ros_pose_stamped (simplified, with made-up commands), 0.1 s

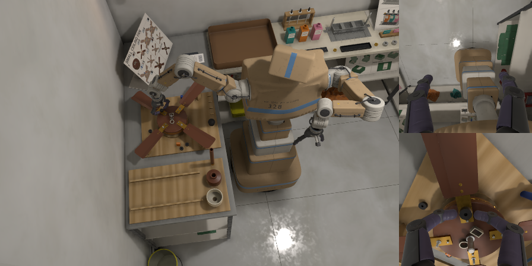R -70 -693 90, 0 0 -100, -57 82 1, 29, tips 0 -23 130, 0 22 130. L 282 92 152, 0 0 -100, 0 -100 0, 126, tips 0 75 146, 0 -74 147. Base. Camera 971 -473 1754, -46 -1 -89, 11 99 -7
right_pose: {position: {x: -0.0701, y: -0.6932, z: 0.0902}, orientation: {x: 0.297, y: -0.955, z: -0.003, w: 0.002}}
right_gripper: {position: 0.0285}
right_thumb: {thumb_x: 0.0000, thumb_y: -0.0228, thumb_z: 0.1301}
right_index: {index_x: 0.0000, index_y: 0.0224, index_z: 0.1304}
left_pose: {position: {x: 0.2820, y: 0.0916, z: 0.1522}, orientation: {x: -1.000, y: 0.000, z: 0.001, w: 0.000}}
left_gripper: {position: 0.1261}
left_thumb: {thumb_x: 0.0000, thumb_y: 0.0746, thumb_z: 0.1460}
left_index: {index_x: 0.0000, index_y: -0.0741, index_z: 0.1465}
base: {forward: 0.0000, left: 0.0000, turn_left: 0.000}

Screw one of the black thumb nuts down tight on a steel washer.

right_pose: {position: {x: -0.0711, y: -0.6933, z: 0.0906}, orientation: {x: 0.530, y: -0.848, z: 0.001, w: 0.001}}
right_gripper: {position: 0.0287}
right_thumb: {thumb_x: 0.0000, thumb_y: -0.0233, thumb_z: 0.1303}
right_index: {index_x: 0.0000, index_y: 0.0227, index_z: 0.1303}
left_pose: {position: {x: 0.2819, y: 0.0916, z: 0.1522}, orientation: {x: -1.000, y: 0.000, z: 0.001, w: 0.000}}
base: {forward: 0.0000, left: -0.0001, turn_left: 0.000}
